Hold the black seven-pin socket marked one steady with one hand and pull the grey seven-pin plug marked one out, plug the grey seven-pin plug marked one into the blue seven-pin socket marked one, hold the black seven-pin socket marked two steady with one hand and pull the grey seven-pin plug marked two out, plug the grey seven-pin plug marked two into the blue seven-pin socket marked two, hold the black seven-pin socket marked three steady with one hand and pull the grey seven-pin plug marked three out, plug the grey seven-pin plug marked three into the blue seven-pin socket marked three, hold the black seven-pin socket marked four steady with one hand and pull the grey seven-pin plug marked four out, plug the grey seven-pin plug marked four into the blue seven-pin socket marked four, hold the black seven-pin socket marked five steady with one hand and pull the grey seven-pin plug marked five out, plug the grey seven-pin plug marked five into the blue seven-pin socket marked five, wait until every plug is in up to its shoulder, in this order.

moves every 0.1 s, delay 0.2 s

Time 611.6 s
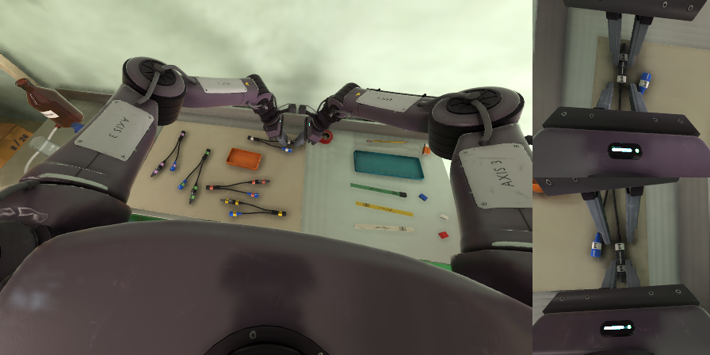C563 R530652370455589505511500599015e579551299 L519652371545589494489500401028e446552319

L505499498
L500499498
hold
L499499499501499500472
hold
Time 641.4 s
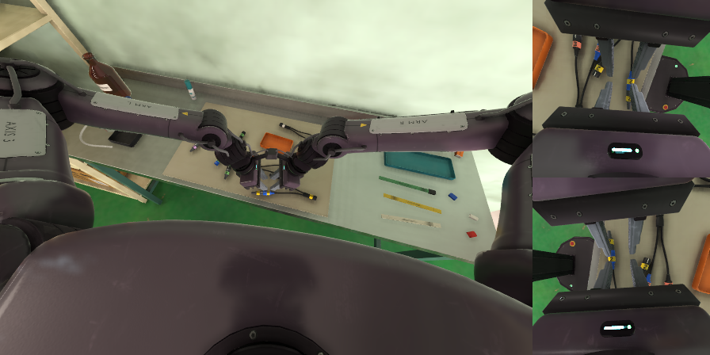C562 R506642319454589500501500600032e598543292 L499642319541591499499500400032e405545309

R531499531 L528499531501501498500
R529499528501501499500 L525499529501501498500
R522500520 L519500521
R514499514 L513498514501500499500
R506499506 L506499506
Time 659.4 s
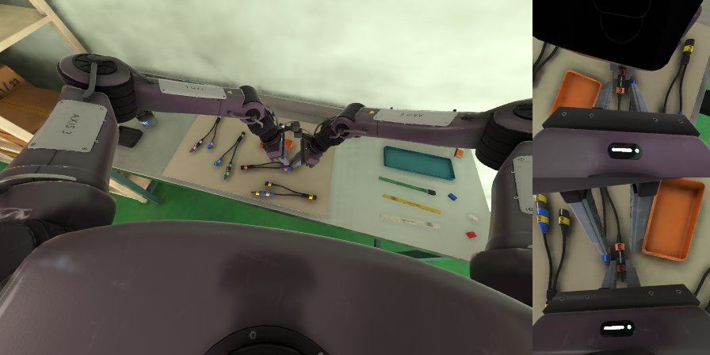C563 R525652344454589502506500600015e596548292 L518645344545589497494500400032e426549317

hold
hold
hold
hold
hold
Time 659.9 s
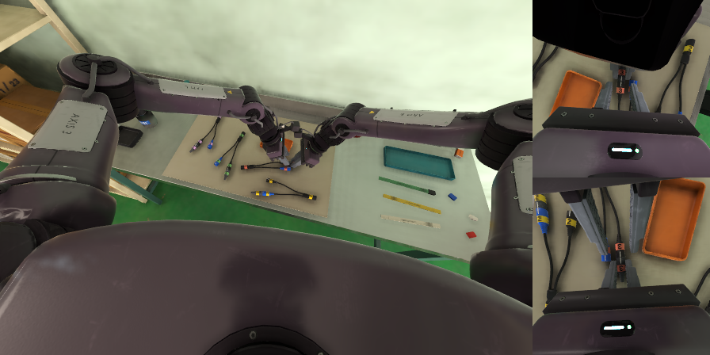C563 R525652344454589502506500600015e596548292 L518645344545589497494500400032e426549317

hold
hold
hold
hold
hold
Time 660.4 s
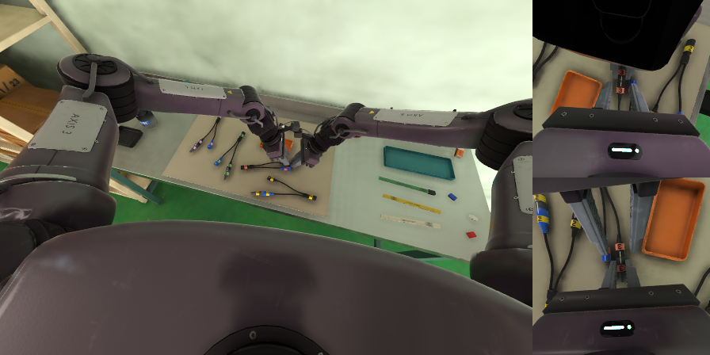C563 R525652344454589502506500600015e596548292 L518645344545589497494500400032e426549317

hold
hold
hold
hold
hold
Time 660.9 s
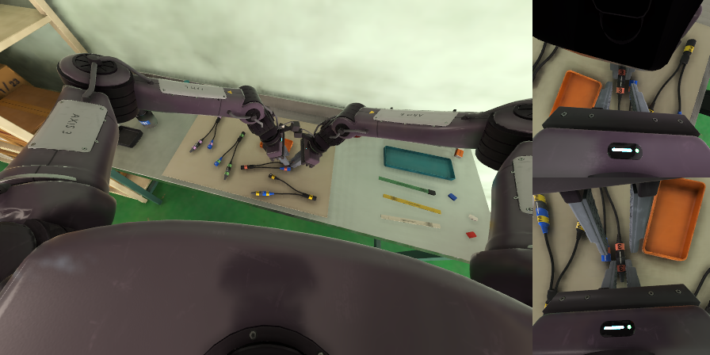C563 R525652344454589502506500600015e596548292 L518645344545589497494500400032e426549317

hold
hold
hold
hold
hold
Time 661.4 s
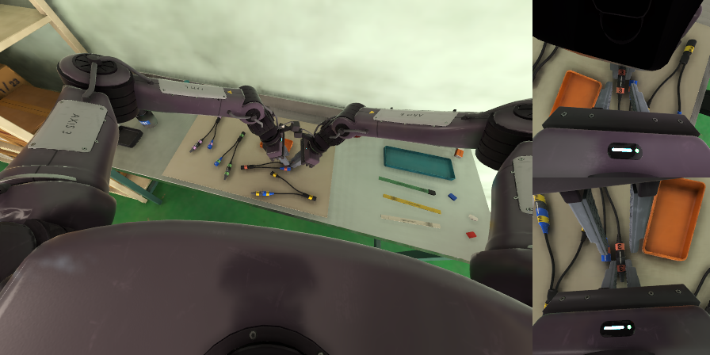C563 R525652344454589502506500600015e596548292 L518645344545589497494500400032e426549317

hold
L499500499501500500492
L494501500
L488503501
L483507502
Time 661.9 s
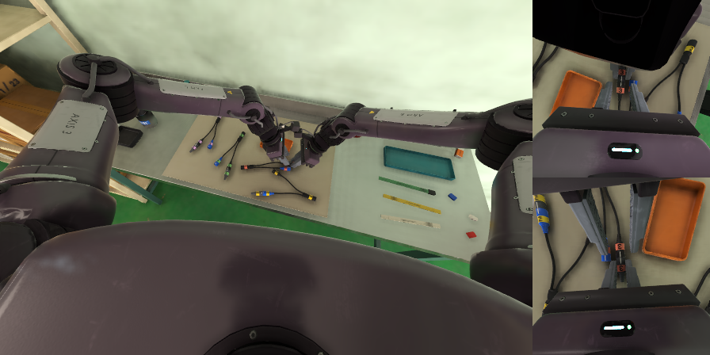C563 R525652344454589502506500600015e596548292 L518645344545589498494500400032e426549317

L483511502500501500500e495503499
Re497499503 L491514501e503505501
L502513499
L511508497
L515503496
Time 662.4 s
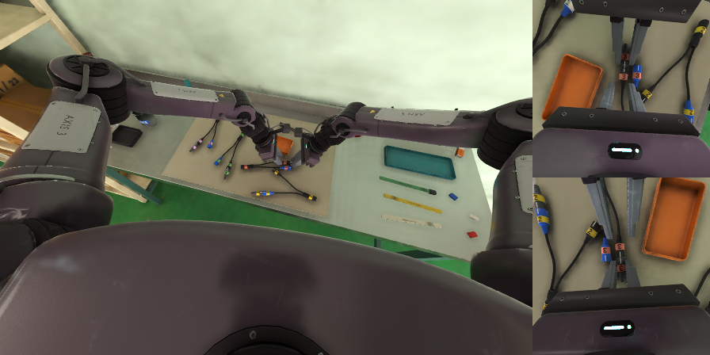C563 R525652344454589502506500600015e596547292 L512649346545589497493500400024e423549316

L514499496
L511499497
hold
hold
L500499499500500500476
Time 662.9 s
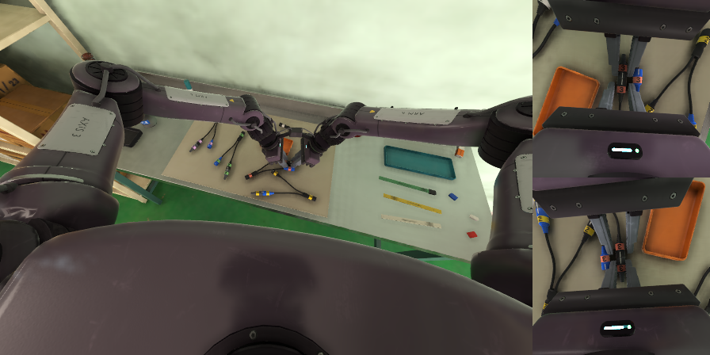C563 R525652344454589502506500600015e596547292 L518652344545589497493500400024e427552317

hold
hold
hold
hold
hold
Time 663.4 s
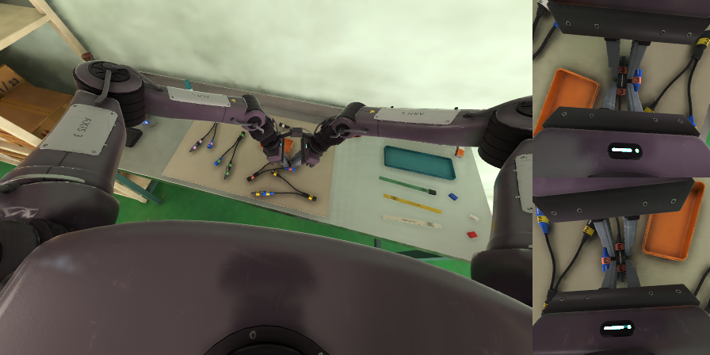C563 R525652344454589502506500600015e596547292 L519652344545589497493500400016e428552317

hold
hold
hold
hold
R503500498 L499499499
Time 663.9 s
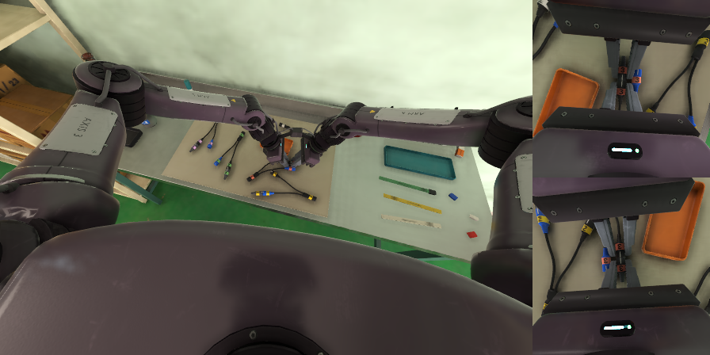C563 R525652344454589503506500600015e596547292 L519652344545589497493500400016e428552317

R507500498 L498500499
R510500498 L496500499
R512500498 L494500500
R513501498500501498500 L492501500
R513501498 L490501501
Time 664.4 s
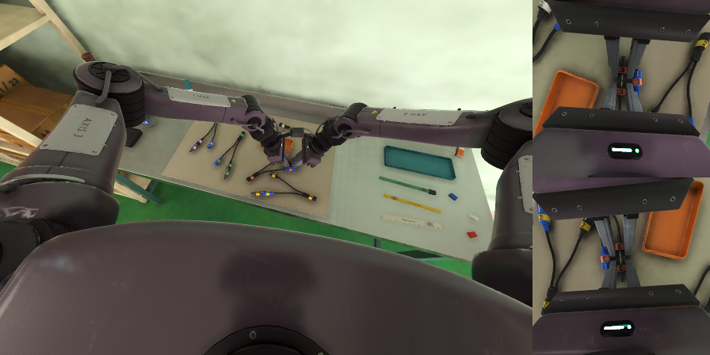C563 R526651344453588502505500600015e597547291 L519651344546589497493501400016e428552317

R514501499 L488502501500499502500
R515502499
R516502499
R517502499 L486502502
R517502499
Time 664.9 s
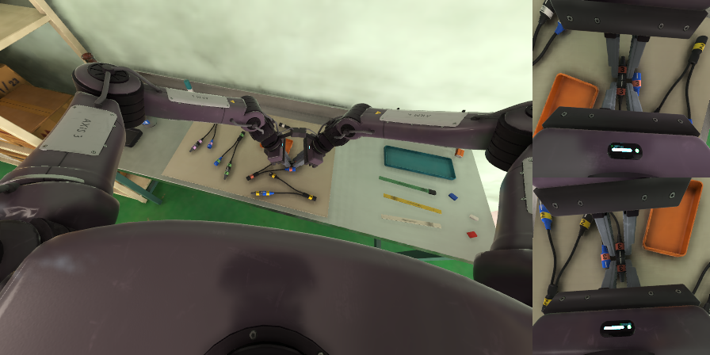C563 R526651343452588503505500600015e598547290 L520651344548588497493501400016e427553317

R513500499 L488501501
R503499499
R502499499
hold
hold
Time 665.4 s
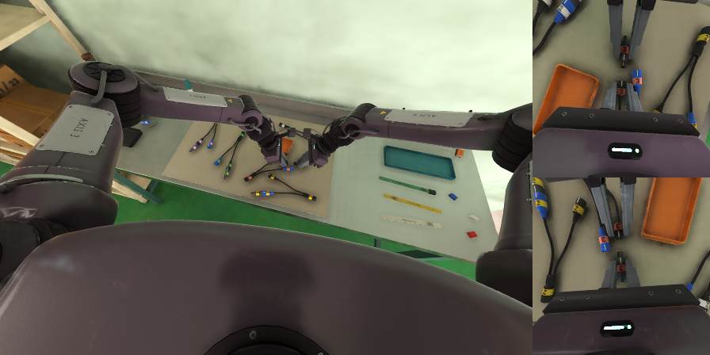C563 R532652343455589503506500600015e599546289 L517652344545589497494500400016e426552317

hold
L499499499
hold
R499499499
L499499499
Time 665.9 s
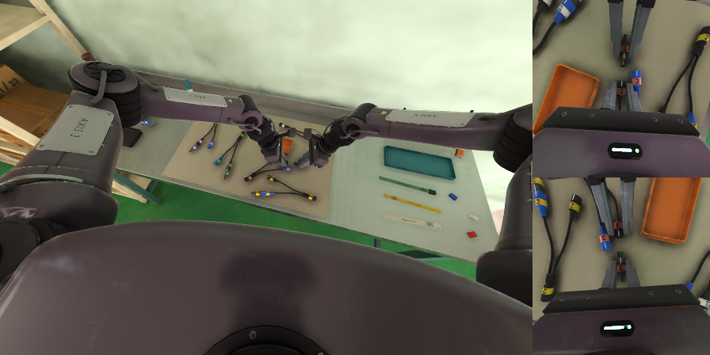C563 R532652343455589503506500600015e600546289 L517652344545589497494500400016e426552317

hold
hold
hold
hold
hold
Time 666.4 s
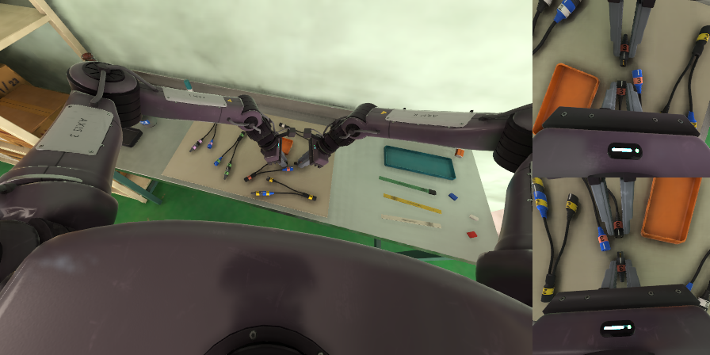C563 R532652343455589503506500600015e600546289 L516652344545589497494500400016e426552317

hold
L499499499
hold
hold
hold
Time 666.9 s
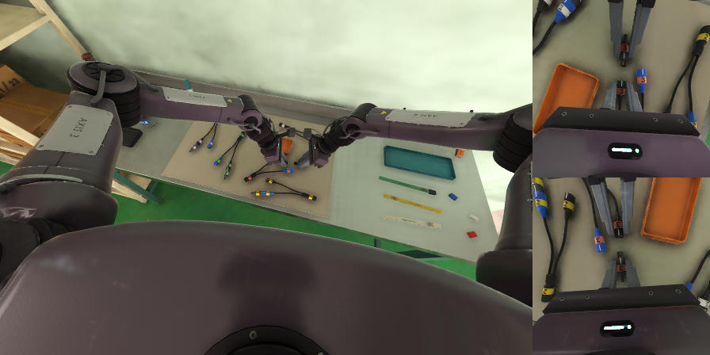C563 R532652343455589503506500600015e600546289 L516652344545589497494500400016e426552317

hold
hold
hold
hold
hold
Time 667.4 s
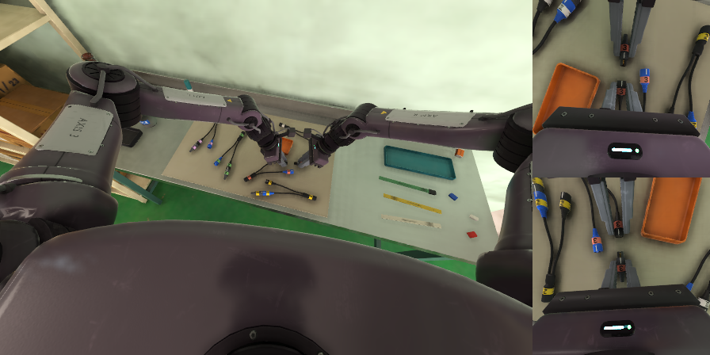C563 R532652343455589503506500600015e600546289 L516652344545589497494500400016e426552317

hold
hold
hold
hold
hold
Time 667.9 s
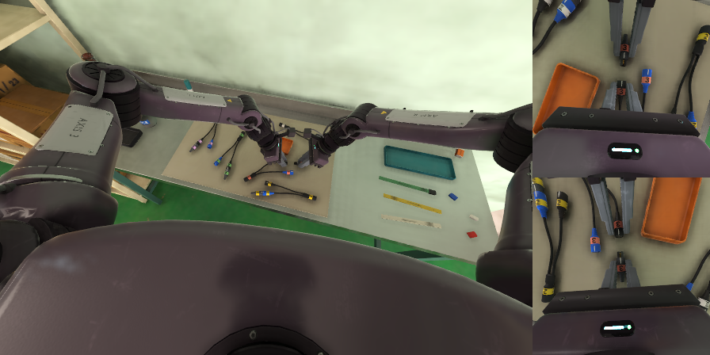C563 R532652343455589503506500600015e600546289 L516652344545589497494500400016e426552317

hold
hold
hold
hold
hold
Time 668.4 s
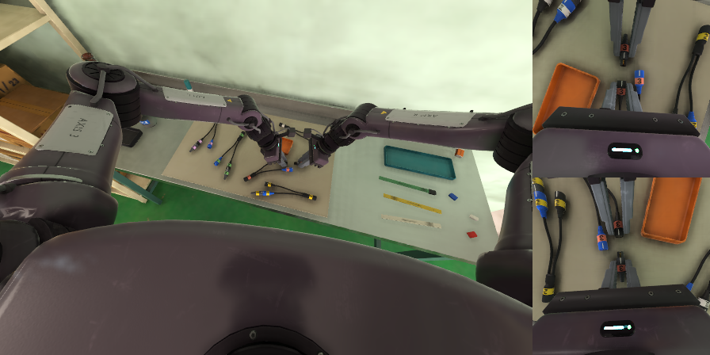C563 R532652343455589503506500600015e600546289 L516652344545589497494500400016e426552317

hold
hold
hold
hold
hold
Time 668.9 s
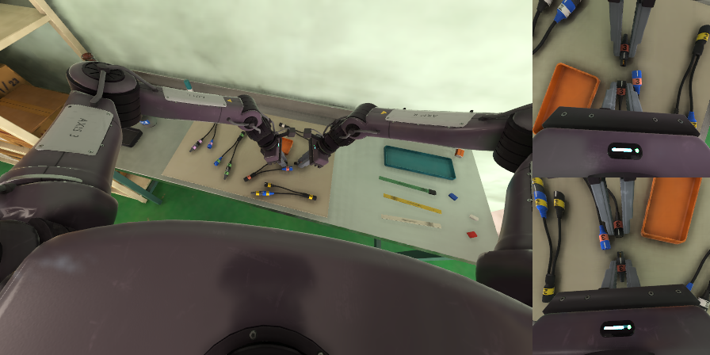C563 R532652343455589503506500600015e600546289 L516652344545589497494500400016e426552317

hold
hold
hold
hold
hold
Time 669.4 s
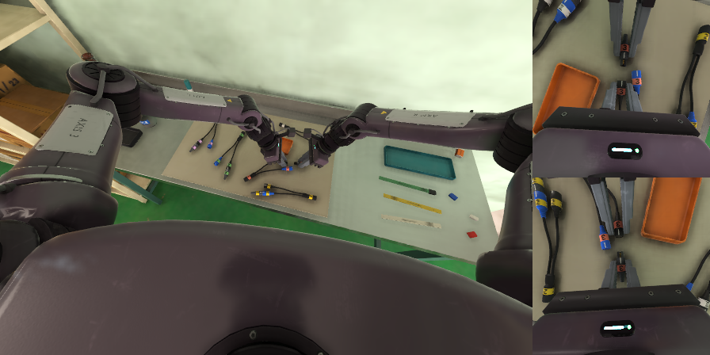C563 R532652343455589503506500600015e600546289 L516652344545589497494500400016e426552317

hold
hold
hold
hold
hold
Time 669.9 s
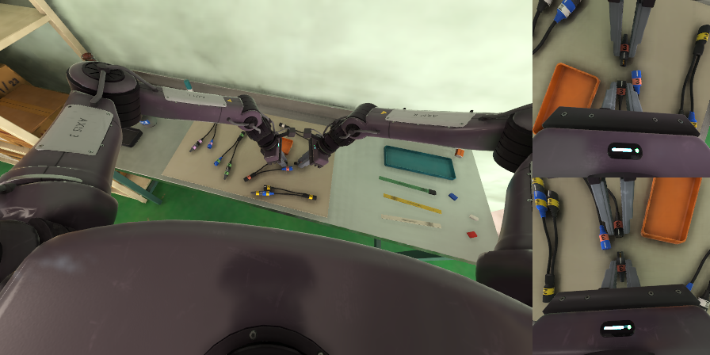C563 R532652343455589503506500600015e600546289 L516652344545589497494500400016e426552317

hold
hold
hold
hold
hold
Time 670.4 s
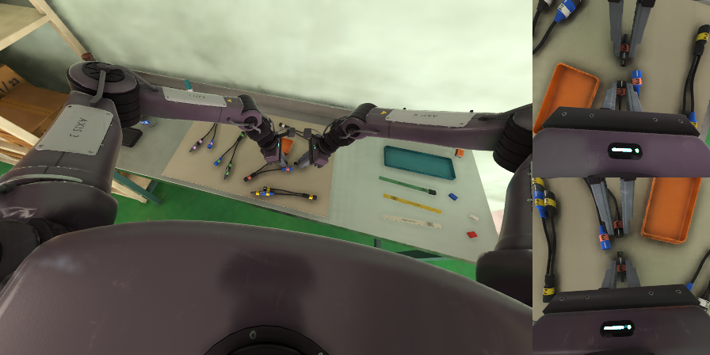C563 R532652343455589503506500600015e600546289 L516652344545589497494500400016e426552317

hold
hold
hold
hold
hold
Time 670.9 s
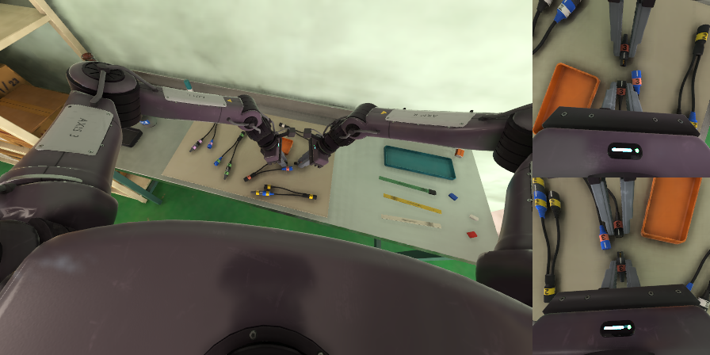C563 R532652343455589503506500600015e600546289 L516652344545589497494500400016e426552317

hold
hold
hold
hold
hold
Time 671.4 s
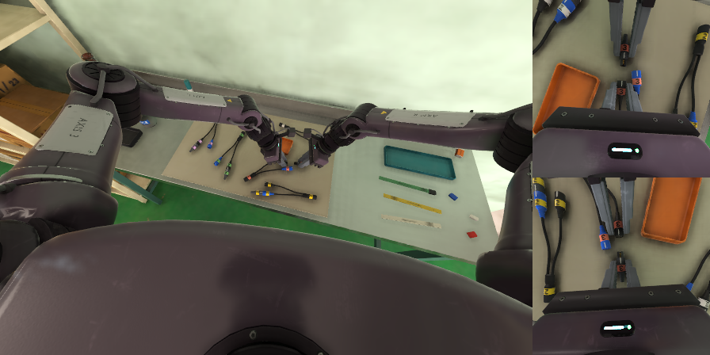C563 R532652343455589503506500600015e600546289 L516652344545589497494500400016e426552317

hold
hold
hold
hold
hold
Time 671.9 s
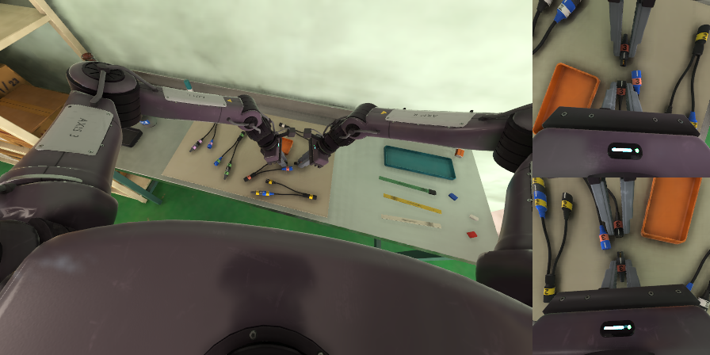C563 R532652343455589503506500600015e600546289 L516652344545589497494500400016e426552317

hold
hold
hold
hold
hold
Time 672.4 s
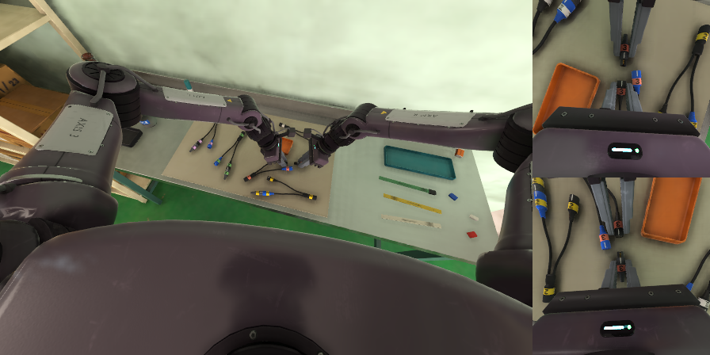C563 R532652343455589503506500600015e600546289 L516652344545589497494500400016e426552317

hold
hold
hold
hold
hold
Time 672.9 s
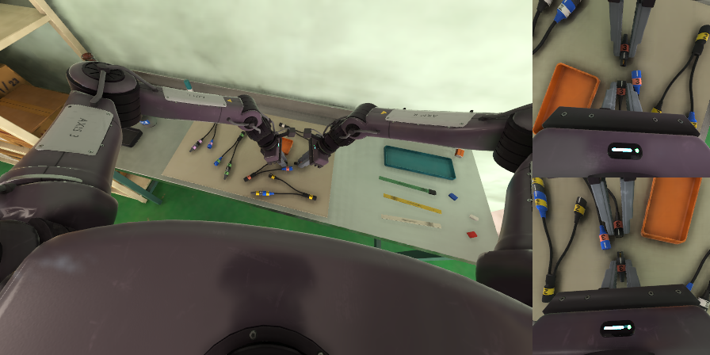C563 R532652343455589503506500600015e600546289 L516652344545589497494500400016e426552317

hold
hold
L500499499500500500516
hold
hold
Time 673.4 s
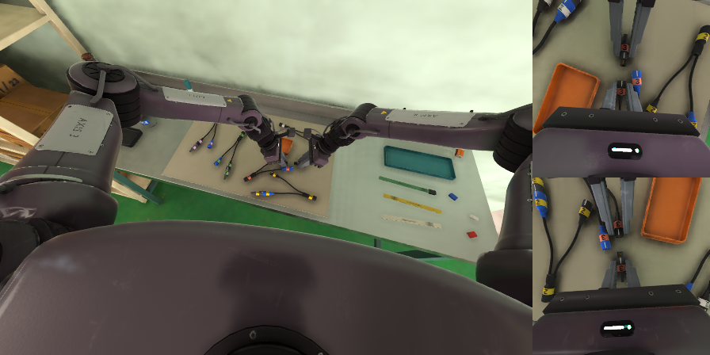C563 R532652343455589503506500600015e600546289 L516652344545589497494500400016e426552317

hold
R499499499 L499499499
R499495499 L499493499
R499491499500499500500 L499486499500499500500
R498489499500494500500 L499483497500494500500
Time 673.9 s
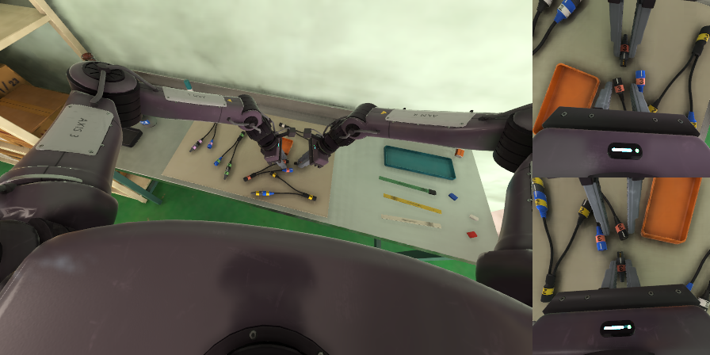C563 R532652343455589503506500600015e600546289 L516652344545589497494500400032e426552317

R496490499500488500500 L499485494500489500500e493494499
R495493500500485500500 L498490493500485500500
R494496500500484500500 L498494493500484500500
R494498500500484500500 L499497493500483500500
R495498500500484500500 L499498492500483500500
